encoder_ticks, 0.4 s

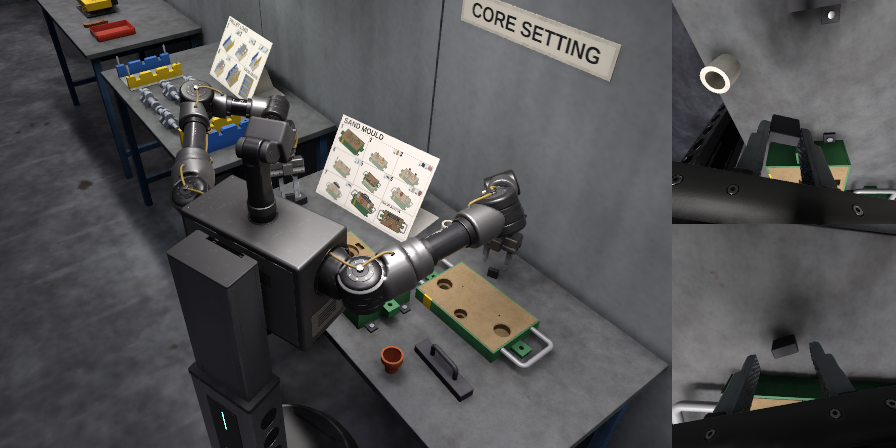R joints 102 28 -128 64 -65 23 -52, 638 -370 62, 0 0 -100, -1 -100 0, 56. L joints 112 46 -114 110 -70 29 24, 453 280 147, -21 -25 -95, 76 -65 0, 31. Torso joints 734. Base. Camera -667 -737 1269, 62 46 -64, 59 -81 -1
3206,2372,593,2775,1310,2309,1453,56,3319,2577,754,3301,1252,2376,2321,31,734,0,0,2048

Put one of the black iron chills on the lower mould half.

3208,2373,593,2777,1310,2309,1454,56,3312,2425,761,3304,1277,2377,2253,18,733,0,0,2048
